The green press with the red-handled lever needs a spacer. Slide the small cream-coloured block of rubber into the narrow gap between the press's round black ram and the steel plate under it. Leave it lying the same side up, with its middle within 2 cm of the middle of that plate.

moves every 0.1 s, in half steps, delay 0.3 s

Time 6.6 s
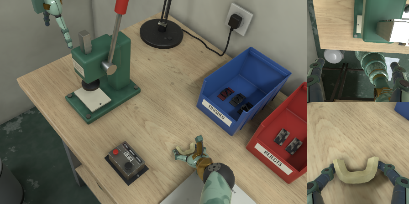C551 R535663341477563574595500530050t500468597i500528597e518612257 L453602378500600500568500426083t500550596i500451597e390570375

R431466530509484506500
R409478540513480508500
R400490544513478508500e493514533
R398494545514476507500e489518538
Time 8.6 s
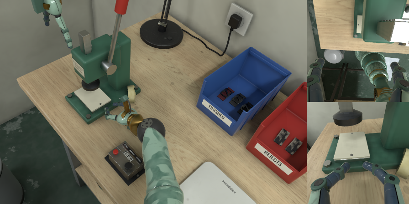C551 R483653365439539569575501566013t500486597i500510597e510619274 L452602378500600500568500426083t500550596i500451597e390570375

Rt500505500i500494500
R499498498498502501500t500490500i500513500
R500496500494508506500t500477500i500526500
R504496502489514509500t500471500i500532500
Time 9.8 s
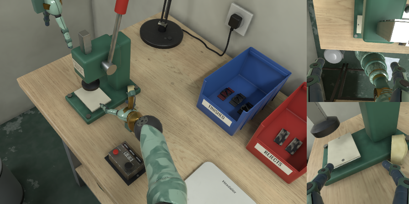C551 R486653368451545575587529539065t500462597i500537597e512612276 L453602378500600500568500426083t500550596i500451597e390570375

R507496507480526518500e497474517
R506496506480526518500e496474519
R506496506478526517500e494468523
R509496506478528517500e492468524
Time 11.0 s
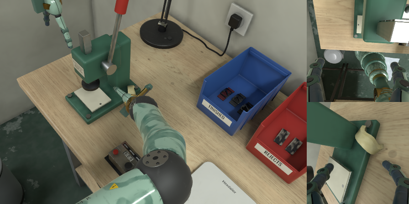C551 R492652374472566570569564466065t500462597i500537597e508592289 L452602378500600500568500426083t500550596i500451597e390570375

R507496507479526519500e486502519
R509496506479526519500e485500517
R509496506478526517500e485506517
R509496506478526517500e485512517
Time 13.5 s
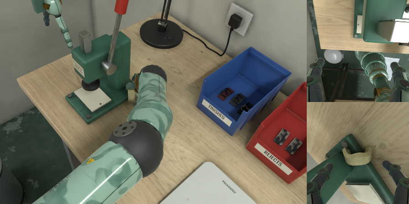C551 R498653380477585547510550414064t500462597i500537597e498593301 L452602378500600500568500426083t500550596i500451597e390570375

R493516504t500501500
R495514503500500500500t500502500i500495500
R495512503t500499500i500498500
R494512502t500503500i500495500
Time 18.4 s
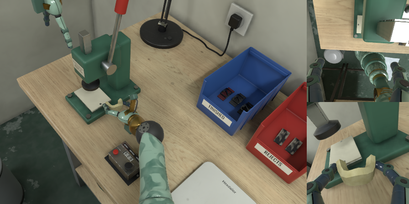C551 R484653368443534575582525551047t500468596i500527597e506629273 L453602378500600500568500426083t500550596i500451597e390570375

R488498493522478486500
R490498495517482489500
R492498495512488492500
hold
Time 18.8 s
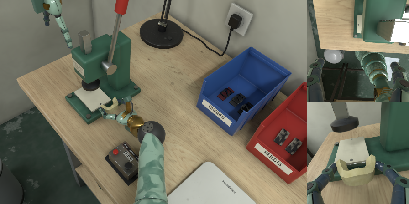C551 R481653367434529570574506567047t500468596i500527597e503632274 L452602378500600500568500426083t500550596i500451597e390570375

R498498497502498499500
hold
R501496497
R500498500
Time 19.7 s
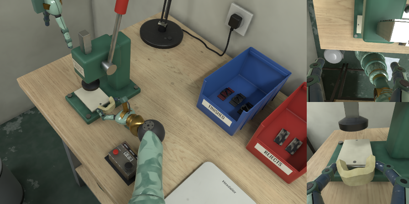C551 R479654369431528567570500572047t500469596i500527597e500633277 L453602378500600500568500426083t500550596i500451597e390570375

R477500520
R477500520t500505500i500495500
R478498517
R479498516
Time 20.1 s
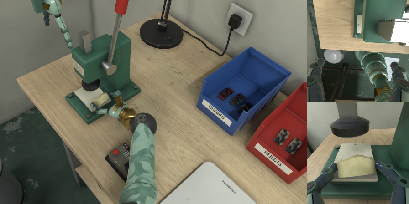C551 R474654374431528567570500571047t500469596i500526596e497632283 L452602378500600500568500426083t500550596i500451597e390570375

R481498515
R487498509
hold
hold
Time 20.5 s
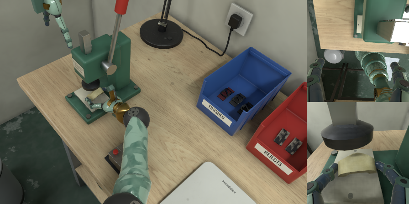C551 R470655378431528567570500572047t500469596i500527597e494632287 L452602378500600500568500426083t500550596i500451597e390570375

hold
hold
hold
R502498499
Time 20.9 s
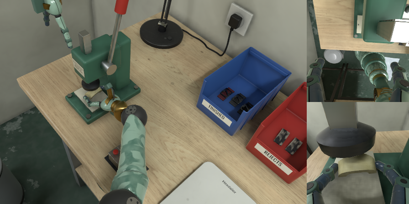C551 R469655379431528567570500571047t500469596i500527597e494632287 L452602378500600500568500426083t500550596i500451597e390570375

hold
hold
hold
Rt500502500i500497500
Rt500499500i500500501
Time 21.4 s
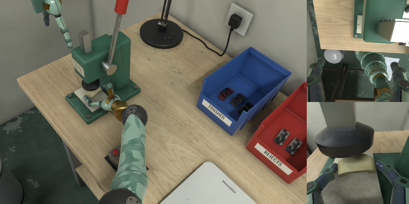C551 R469655379431528567570500571046t500469596i500527597e493632288 L452602378500600500568500426083t500550596i500451597e390570375

Rt500498500i500502500
Rt500496500i500504500
Rt500490500i500512500
Ri500512500
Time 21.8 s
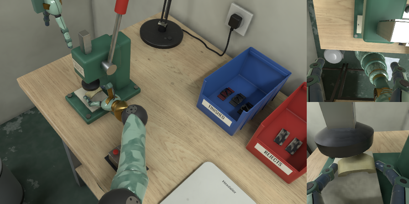C551 R469655379431528567570500571049t500468596i500528597e493632288 L452602378500600500568500426083t500550596i500451597e390570375

Rt500495500
hold
hold
hold
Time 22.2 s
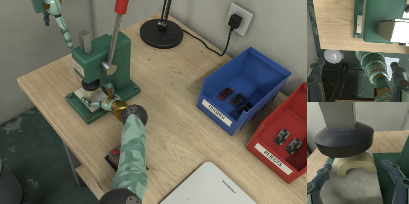C551 R469655379431528567570500571069t500459597i500539597e493632288 L452602378500600500568500426083t500550596i500451597e390570375

R505496490t500493500i500509500
R516494477t500491500
R529490464t500493500
R538486456
R545480452
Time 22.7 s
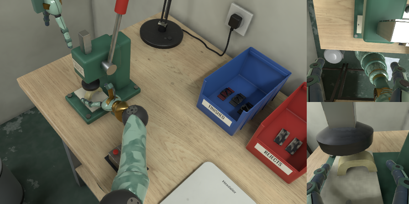C551 R471654378431528567570500571083t500453597i500547597e495632286 L452602378500600500568500426083t500550596i500451597e390570375

R551476450e536488457
R546476453e531486463
R535480465e519490474
R520488480e510494486
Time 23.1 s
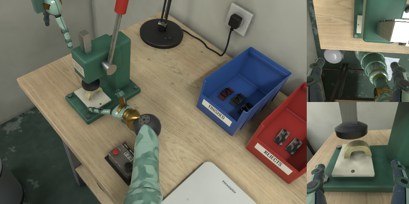C551 R480651368431528567570500571083t500450597i500549597e502631276 L452602378500600500568500426083t500550596i500451597e390570375

hold
R499496496
hold
hold
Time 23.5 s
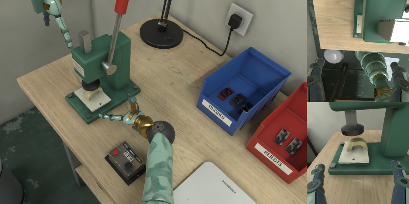C551 R485648364431528567570500571083t500450597i500549597e505630272 L453602378500600500568500426083t500550596i500451597e390570375

R488508510500496500500t500509500i500488500
R476516525500494500500t500512500
R463520539500494500500t500510499
R458522542502492499500t500502500i500499500
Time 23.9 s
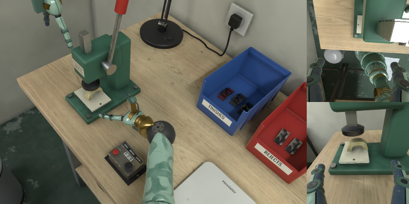C551 R484649364431528566569500572083t500452597i500546598e505630273 L453602378500600500568500426083t500550596i500451597e390570375

R459518536t500500501i500499500
R466512529500496500500t500500499
R472506523t500502499i500498499
R473502520t500500499i500499500
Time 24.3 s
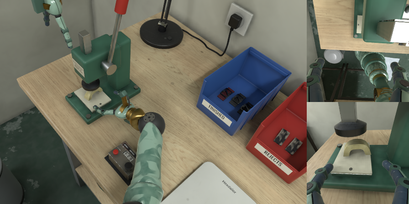C551 R477654373427527563566499576067t500461597i500538598e497631284 L452602378500600500568500426083t500550596i500451597e390570375

R475502516t500503500i500496500
R478500514i500497500
R486500507i500496500
Rt500499500i500502499
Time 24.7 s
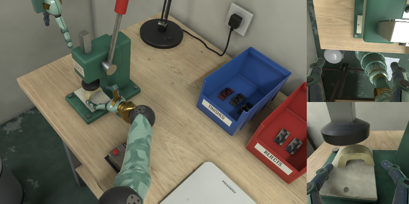C551 R471655378427527562565500576063t500462596i500536597e493631290 L452602378500600500568500426083t500550596i500451597e390570375

Rt500499500
Rt500504500i500496500
Rt500505500i500495500
Rt500505500i500495500
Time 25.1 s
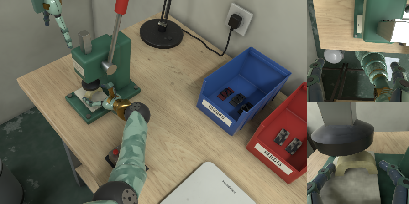C551 R469655380427527562565500576060t500463596i500535597e491631291 L452602378500600500568500426083t500550596i500451597e390570375

Rt500503500i500495500
Ri500495500
Rt500499500i500498500
Rt500501500i500496500
Rt500503500i500495500
Rt500503500i500494500
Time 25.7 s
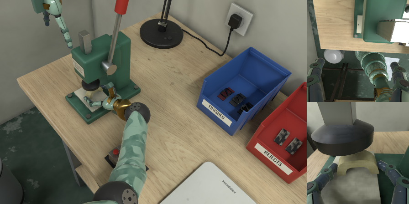C551 R469655380427527562565500576051t500468596i500529597e491631291 L452602378500600500568500426083t500550596i500451597e390570375

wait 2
R501498494t500503500
R505498492500502500500
R506498491
R508498490
R508498490
R506498491
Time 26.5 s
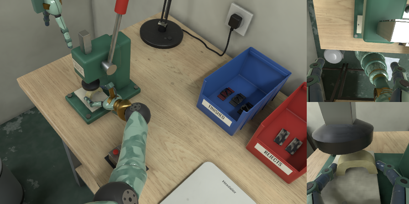C551 R470655379427528563565500576049t500468596i500528597e492631290 L452602378500600500568500426083t500550596i500451597e390570375

R505498490
R505500490
R506502491
hold
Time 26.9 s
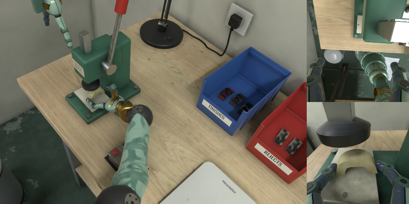C551 R471655378427528563565500576049t500468596i500528597e493632289 L452602378500600500568500426083t500550596i500451597e390570375

R503500493
hold
hold
hold
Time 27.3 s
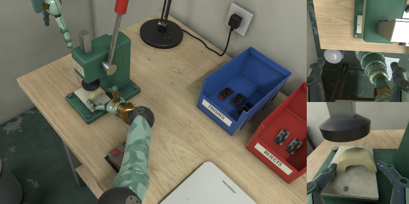C551 R472656377427527563565500576049t500468596i500528597e493632288 L452602378500600500568500426083t500550596i500451597e390570375

R493498500
R486498504
R480498506t500502500i500497499
R482498505t500501500i500498500
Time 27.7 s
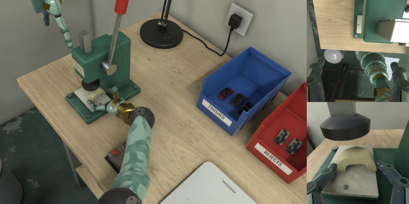C551 R472656377427527563565500576048t500468596i500528597e493632288 L452602378500600500568500426083t500550596i500451597e390570375

R489498502i500499500
Rt500499500i500501500
R498496497t500497500i500503500
Rt500497500
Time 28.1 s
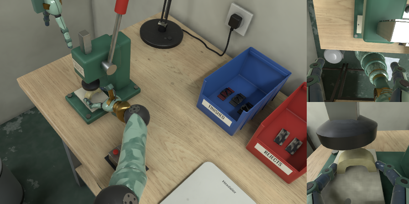C551 R469656379427528563565500576049t500468596i500528597e492632290 L452602378500600500568500426083t500550596i500451597e390570375

Ri500503500
Rt500501500i500503500
Rt500501500i500503500
hold
R501492497
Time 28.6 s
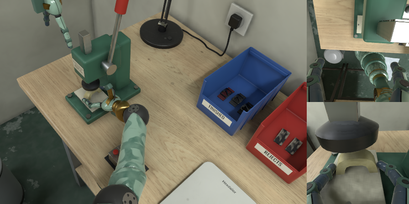C551 R468656379427528563565500576055t500466596i500532597e492632290 L452602378500600500568500426083t500550596i500451597e390570375

R499488498
R498486497
R498486497e508488505
Re506488506
R499494498
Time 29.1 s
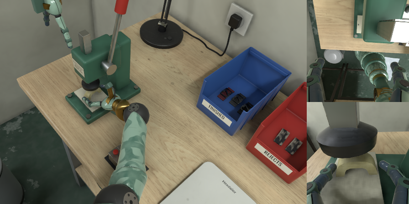C551 R468654379427528563565500576056t500466596i500533597e492632290 L452602378500600500568500426083t500550596i500451597e390570375

hold
Rt500505500i500495500
R499498496
Ri500495500
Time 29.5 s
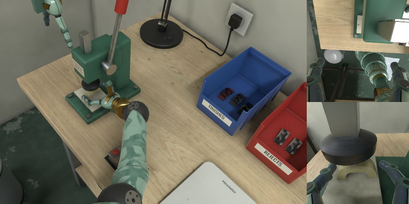C551 R468653379427528563565500576056t500466596i500533597e493630290 L452602378500600500568500426083t500550596i500451597e390570375

Rt500502500i500495500
Ri500495500
Rt500502500
Rt500499500
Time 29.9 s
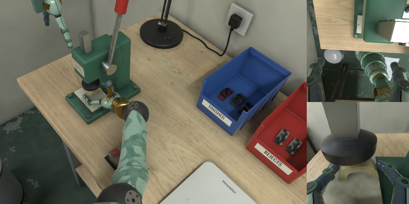C551 R468653379427528563565500576046t500471596i500527597e493630290 L452602378500600500568500426083t500550596i500451597e390570375

hold
Rt500502500i500496500
Rt500502500
Ri500496499
Rt500502500
hold
Ri500497500
R501498494500498500500
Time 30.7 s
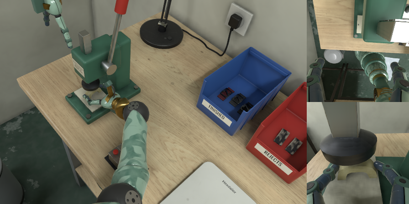C551 R468653379427528563565500576044t500470596i500525597e493630290 L452602378500600500568500426083t500550596i500451597e390570375

R505498492
R508498490
R508500487
R508500487
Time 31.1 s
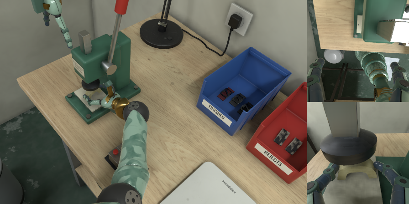C551 R468653379427528562565500576044t500470596i500526597e493630290 L452602378500600500568500426083t500550596i500451597e390570375

R508500490
R505500492
hold
hold
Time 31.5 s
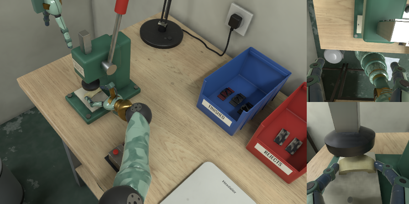C551 R470653377427528562565500576045t500470596i500526597e495630288 L452602378500600500568500426083t500550596i500451597e390570375

hold
R501502494
R505506492
R506506491
